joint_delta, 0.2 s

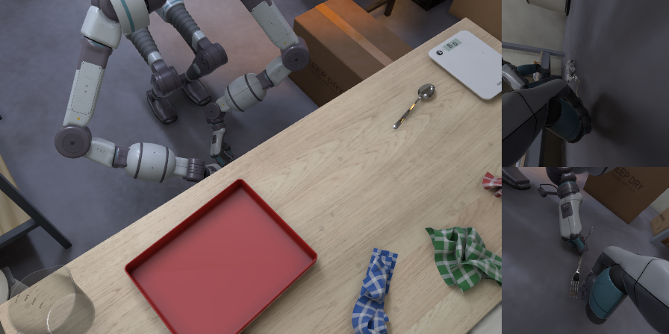R joints 78 48 -75 100 66 -49 -50, 567 -157 91, 1 -20 -98, -8 98 -20, 0, tips 30 54 100, 26 59 153, 8 54 93. L joints 85 25 -124 98 -38 -74 57, 494 5 30, 64 33 -70, -45 89 0, 0, tips 22 -49 152, 29 -64 154, 6 -67 154. Torso joints 19. Base. Camera 1401 -523 1790, -41 29 -87, 58 82 0

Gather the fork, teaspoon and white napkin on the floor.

R499498499499499500498500t500501500i500501500m500500500 L503503498501497506499500t506474488i500521490m500510495 B500500500
